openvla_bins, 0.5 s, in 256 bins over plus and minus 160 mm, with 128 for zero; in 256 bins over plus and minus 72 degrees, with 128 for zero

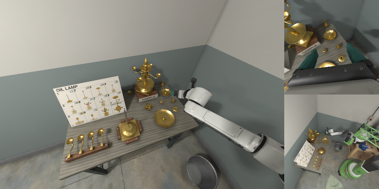R 263 -6 673, -5 -7 100, 100 8 5, 94. Base. Head 10 47. Camera 689, 0 -68 -73

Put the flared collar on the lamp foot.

140 139 130 124 131 119 255 128 128 128 128 128
